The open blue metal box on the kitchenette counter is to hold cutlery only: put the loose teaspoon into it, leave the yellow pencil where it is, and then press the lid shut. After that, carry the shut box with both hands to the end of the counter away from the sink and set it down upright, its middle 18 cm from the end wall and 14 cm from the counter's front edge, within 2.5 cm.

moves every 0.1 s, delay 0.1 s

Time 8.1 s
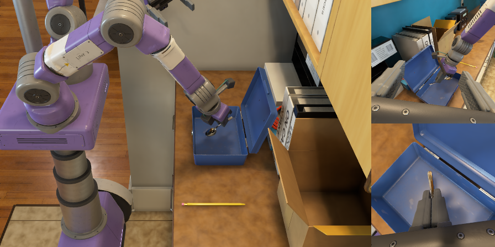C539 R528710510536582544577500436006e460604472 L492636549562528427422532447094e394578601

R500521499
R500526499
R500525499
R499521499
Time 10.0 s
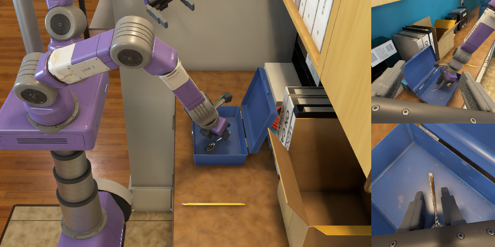C539 R528721509537583542579496439030e465613467 L492636549562528427422532447094e394578601

R502460499489490494540
R505457499489489494540
R509456500489489494540
R513457500489490494527
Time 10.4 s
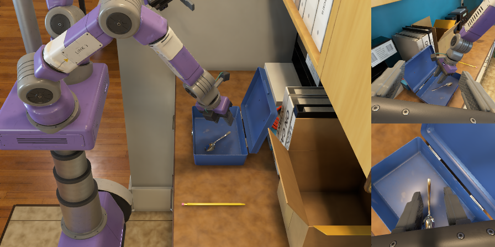C539 R529705509539585535586480453045e457599479 L492636549562528427422532447094e394578601

R515457501488490493500
R516457501488490493500
R517458501488490494500
R522464500489489494500
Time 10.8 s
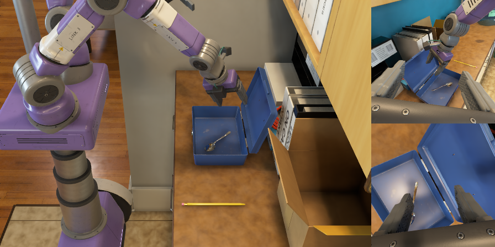C539 R534688509542587527589466470072e449591490 L492636549562528427422532447094e394578601

R527472500489489494500
R533483499489491494500
R534491500491492494500
R525496500494494496500
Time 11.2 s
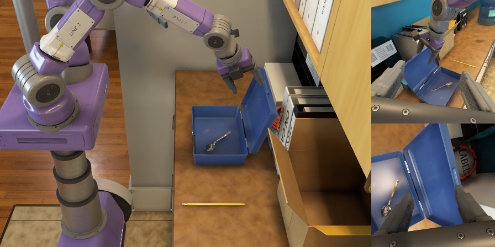C539 R546673509547587519588454493072e450593496 L492636549562528427422532447094e394578601

R514498499497497498500
R505499500499499498500
hold
R500500501500500500500
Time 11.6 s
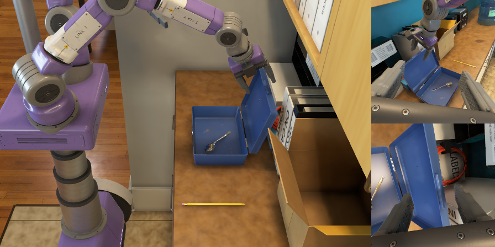C539 R554672509549586516587451500072e454597497 L492636549562528427422532447094e394578601

hold
hold
R505510500 L500501500501500500500
R511521500 L501503501503500500500
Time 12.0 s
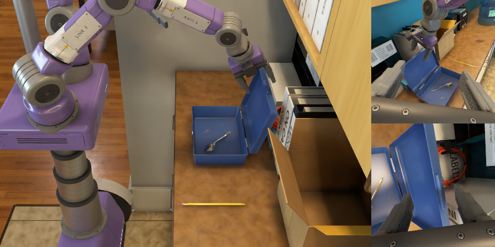C539 R554672509549586516587450501072e454597498 L492636549562528427422532447094e394578601

R516529500 L504507501508501500500
R518531501 L506512501512501500500
R514525501 L507515501514502501500
R508516500 L506516502515502501500
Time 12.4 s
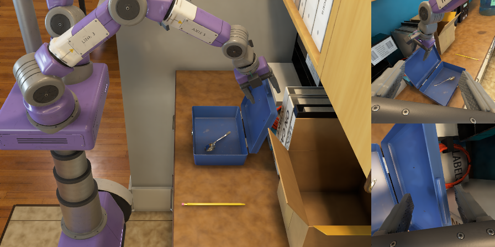C539 R560683509549586516587451501072e461605498 L494639549561536430421538451094e395578601

R497508499 L507516503516502500500
R486502500 L507516503517503499500
R475493500 L507516502517504499500
R467487500500499500497 L507516502516504499500
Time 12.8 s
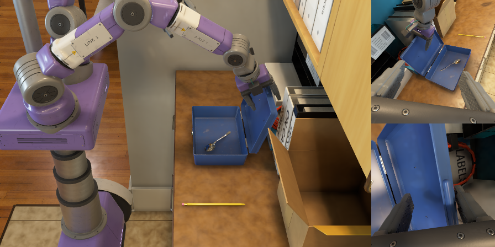C539 R559688509549586516587450501072e462606498 L497646550559552438420548464094e399577600

R460486500 L507516503516504499500
R457487500500500500490 L507517503516504499500
R458491500499501500500 L508516503515504498500
R460496499498501500500 L508516503515505498500
